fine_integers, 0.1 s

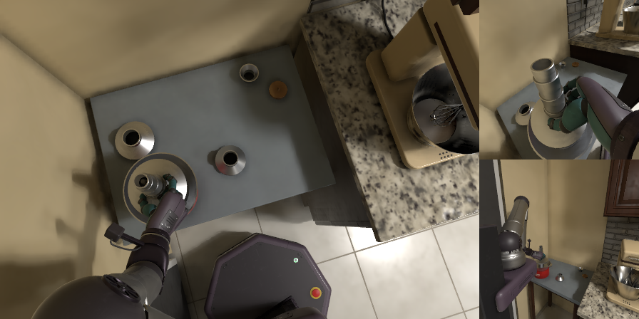R 513 65 980, 68 12 -72, 17 -98 0, 35, tips 15 12 124, 15 80 125, 6 45 63, -10 43 56, -22 42 51. Base. Camera 345 -60 1803, 15 -9 -98, -52 -85 0
51264,6451,98031,-28451,-2477,-11426,3546,1504,1190,12423,1545,7988,12535,618,4484,6292,-1003,4261,5587,-2195,4197,5076,0,0,0

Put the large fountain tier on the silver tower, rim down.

51315,6469,97361,-28450,-2471,-11416,2047,1620,2896,12218,1694,6336,12325,617,4435,6357,-1014,4281,5574,-2157,4198,5064,-14,-5,0
